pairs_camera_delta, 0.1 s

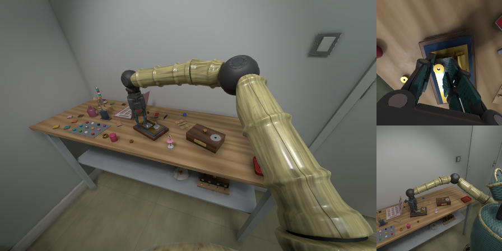R -275 -31 734, -1 81 58, 91 -24 35, 27. Head -2 35. Camera 467, 0 -82 -57

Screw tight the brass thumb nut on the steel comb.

position x=-1 y=+0 z=-1 rotation rx=+0.0 ry=-21.7 rz=-15.1
